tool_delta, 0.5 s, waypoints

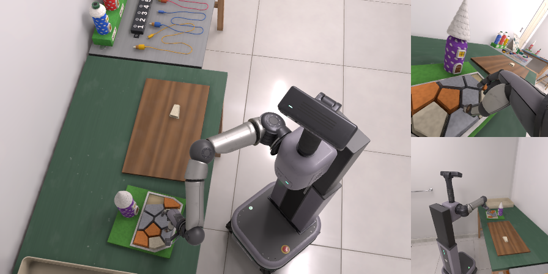R -178 1627 453, -50 86 -2, -26 -13 96, 31, tips 13 8 105, 13 67 106, 5 36 62, -8 34 55. Base. Camera 2614, -1 89 45, 100 1 0

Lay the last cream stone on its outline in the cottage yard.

R472635497517504478491t500506499i500494499m500500500r500500500 B500500500
